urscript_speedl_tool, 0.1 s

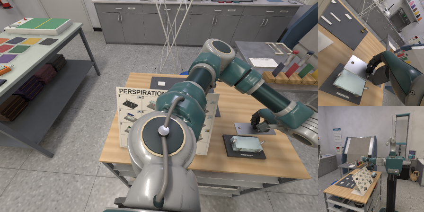R 416 496 296, 11 99 8, 8 -9 99, 15, tips 16 32 124, 24 63 125, 6 62 125, -10 42 56, -22 42 51. Base. Head -86 50. Camera 641, 0 77 64, 100 0 0

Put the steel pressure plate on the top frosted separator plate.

speedl(in_tool([-0.045, -0.081, 0.067, 0.20, 0.22, -0.01]), a=5)
rq_move(254)
set_thumb([0.000, 0.000, 0.000])
set_index([0.000, 0.000, 0.000])
set_middle([0.000, 0.000, 0.000])
set_ring([0.000, 0.000, 0.000])
set_little([0.000, 0.000, 0.000])
set_base([0.000, 0.000, 0.00])
set_head([0.00, 0.00])
